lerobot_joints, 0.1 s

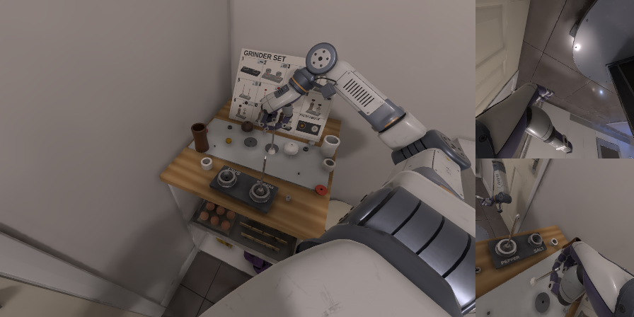R joints 4 72 15 104 103 -88 -44, 432 -422 1030, -1 0 -100, 52 85 -1, 0, tips 17 36 106, 19 52 108, 7 44 65, -10 42 59, -21 40 53. L joints 20 33 -83 81 58 -92 70, 118 216 583, -98 3 -21, -20 -46 87, 96, tips 15 12 123, 21 -106 124, 4 -106 125, -13 -107 122, -28 -104 102. Torso joints 701. Base. Head -37 47. Camera 114 -48 1413, 55 -41 -73, -60 -80 0
{"right_j1.pos": 4.5, "right_j2.pos": 72.1, "right_j3.pos": 15.4, "right_j4.pos": 104.4, "right_j5.pos": 103.4, "right_j6.pos": -87.6, "right_j7.pos": -43.6, "right_grip.pos": 0, "right_thumb_x.pos": 17.5, "right_thumb_y.pos": 36.0, "right_thumb_z.pos": 106.0, "right_index_x.pos": 19.4, "right_index_y.pos": 52.4, "right_index_z.pos": 107.7, "right_middle_x.pos": 6.6, "right_middle_y.pos": 44.3, "right_middle_z.pos": 65.3, "right_ring_x.pos": -9.9, "right_ring_y.pos": 41.6, "right_ring_z.pos": 58.5, "right_little_x.pos": -21.5, "right_little_y.pos": 40.3, "right_little_z.pos": 53.1, "left_j1.pos": 19.6, "left_j2.pos": 33.4, "left_j3.pos": -82.6, "left_j4.pos": 80.5, "left_j5.pos": 58.0, "left_j6.pos": -92.0, "left_j7.pos": 70.0, "left_grip.pos": 100, "left_thumb_x.pos": 15.0, "left_thumb_y.pos": 12.0, "left_thumb_z.pos": 123.1, "left_index_x.pos": 21.1, "left_index_y.pos": -105.6, "left_index_z.pos": 124.2, "left_middle_x.pos": 4.0, "left_middle_y.pos": -106.2, "left_middle_z.pos": 125.3, "left_ring_x.pos": -12.6, "left_ring_y.pos": -106.9, "left_ring_z.pos": 121.5, "left_little_x.pos": -28.2, "left_little_y.pos": -104.4, "left_little_z.pos": 102.2, "t1.pos": 701.3, "forward.pos": 0.0, "left.pos": 0.0, "turn_left.pos": 0.0, "pan.pos": -37.0, "tilt.pos": 47.0}

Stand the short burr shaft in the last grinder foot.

{"right_j1.pos": 14.8, "right_j2.pos": 72.4, "right_j3.pos": 2.4, "right_j4.pos": 110.1, "right_j5.pos": 102.2, "right_j6.pos": -82.7, "right_j7.pos": -36.5, "right_grip.pos": 0, "right_thumb_x.pos": 18.2, "right_thumb_y.pos": 39.8, "right_thumb_z.pos": 104.2, "right_index_x.pos": 20.0, "right_index_y.pos": 48.7, "right_index_z.pos": 105.8, "right_middle_x.pos": 6.5, "right_middle_y.pos": 44.5, "right_middle_z.pos": 65.9, "right_ring_x.pos": -9.9, "right_ring_y.pos": 41.7, "right_ring_z.pos": 58.3, "right_little_x.pos": -21.2, "right_little_y.pos": 40.4, "right_little_z.pos": 53.1, "left_j1.pos": 19.6, "left_j2.pos": 33.4, "left_j3.pos": -82.6, "left_j4.pos": 80.5, "left_j5.pos": 58.0, "left_j6.pos": -92.0, "left_j7.pos": 70.0, "left_grip.pos": 100, "left_thumb_x.pos": 15.0, "left_thumb_y.pos": 12.0, "left_thumb_z.pos": 123.1, "left_index_x.pos": 21.1, "left_index_y.pos": -105.6, "left_index_z.pos": 124.2, "left_middle_x.pos": 4.0, "left_middle_y.pos": -106.2, "left_middle_z.pos": 125.3, "left_ring_x.pos": -12.6, "left_ring_y.pos": -106.9, "left_ring_z.pos": 121.5, "left_little_x.pos": -28.2, "left_little_y.pos": -104.3, "left_little_z.pos": 102.2, "t1.pos": 701.3, "forward.pos": -0.1, "left.pos": -0.1, "turn_left.pos": 0.0, "pan.pos": -37.0, "tilt.pos": 47.0}
